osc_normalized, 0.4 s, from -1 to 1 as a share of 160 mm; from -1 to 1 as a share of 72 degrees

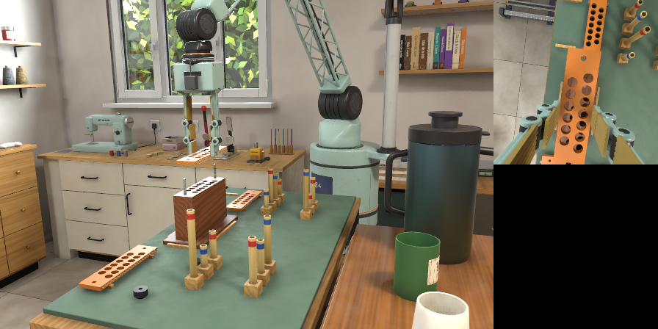R 773 177 250, -1 -1 -100, -58 81 0, 54. Base. Camera 1356 1271 453, -54 -81 -20, -83 56 -3

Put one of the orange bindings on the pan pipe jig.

[0.164, 0.183, -0.103, 0.000, 0.000, 0.000, 0.50, 0.000, 0.000, 0.000]
